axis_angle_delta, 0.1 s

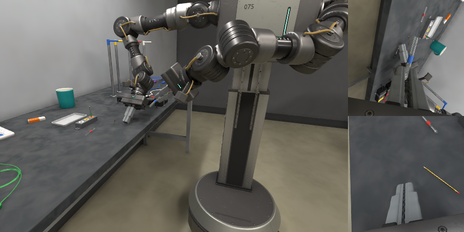R 341 -511 816, 72 -9 -69, -12 -99 0, 1. L 449 -309 966, -29 -78 -56, 11 -60 79, 6. Camera 1012 -88 1128, -89 -27 -35, -30 95 2

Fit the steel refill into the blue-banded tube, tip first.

right position: 0.1 0.1 0.6; rotation: 0.80 0.59 0.07 0.1; gripper: 0.0
left position: 0.0 0.0 0.0; rotation: -0.57 -0.78 -0.27 1.9; gripper: 0.0
